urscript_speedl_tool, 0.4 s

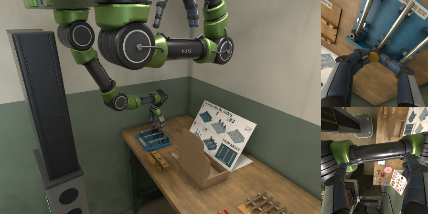R 48 11 685, 0 100 0, 80 0 60, 126, tips 0 -75 146, 12 74 147, -12 74 147. L -11 700 1290, 20 97 -15, -79 25 56, 17, tips 0 18 145, 12 -16 147, -12 -14 146. Base. Camera 1642, 0 39 92, 100 0 0

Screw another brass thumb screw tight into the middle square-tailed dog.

speedl(in_tool([0.000, 0.000, 0.000, 0.00, 0.00, 0.00]), a=5) # right
rq_move(0) # right
set_thumb([0.000, 0.000, 0.000]) # right
set_index([0.000, 0.000, 0.000]) # right
set_middle([0.000, 0.000, 0.000]) # right
speedl(in_tool([-0.007, -0.002, 0.000, 0.00, 0.51, 2.09]), a=5) # left
rq_move(251) # left
set_thumb([0.000, 0.000, 0.000]) # left
set_index([0.000, 0.000, 0.000]) # left
set_middle([0.000, 0.000, 0.000]) # left
set_base([0.000, 0.000, 0.000])
